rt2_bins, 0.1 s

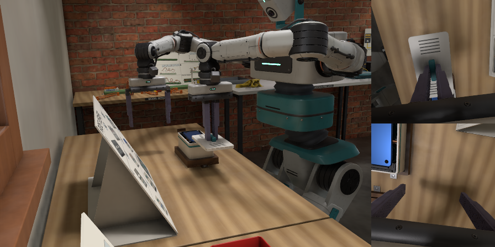R 545 -204 127, 0 0 -100, 98 -18 0, 128. L 445 81 122, 0 1 -100, 98 -18 0, 13. Base. Camera 965 995 416, -42 -88 -23, -90 44 -4

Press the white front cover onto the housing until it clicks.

0 136 120 123 128 128 128 0 127 109 132 128 128 128 255 128 128 128
